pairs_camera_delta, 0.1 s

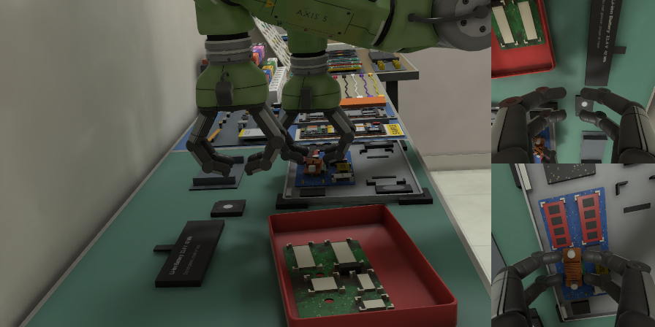R 116 -4 1015, 10 94 34, 96 0 -28, 26, tips 19 -21 130, 18 20 130, -18 23 130, -18 -24 131. L -8 12 822, 8 95 29, -99 4 14, 18, tips 18 17 131, 18 -17 130, -18 -17 130, -18 17 130. Base. Camera 324, -8 -95 -29

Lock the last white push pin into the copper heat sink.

R: position x=-4 y=-2 z=-10 rotation rx=-1.4 ry=+0.0 rz=+0.5 grip=+1 thumb thumb_x=+0 thumb_y=+0 thumb_z=+0 index index_x=+0 index_y=+1 index_z=+0 middle middle_x=+0 middle_y=-1 middle_z=+0 ring ring_x=+0 ring_y=+3 ring_z=+0 | L: position x=+0 y=+0 z=+0 grip=+1 thumb thumb_x=+0 thumb_y=+0 thumb_z=+0 index index_x=+0 index_y=+0 index_z=+0 middle middle_x=+0 middle_y=+0 middle_z=+0 ring ring_x=+0 ring_y=+0 ring_z=+0 | base forward=+0 left=+0 turn_left=+0.0
